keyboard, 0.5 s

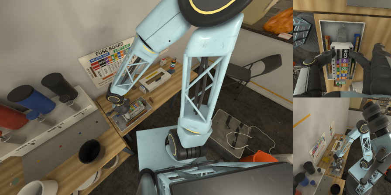R -164 677 302, -2 100 3, -65 -3 76, 37, tips 0 -31 175, 30 103 173, 0 29 177, -30 107 171. Camera 756, 0 83 55, 100 0 0

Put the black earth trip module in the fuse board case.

> f1 z3 thumb 0 -39 17 index 0 -4 3 middle 0 56 31
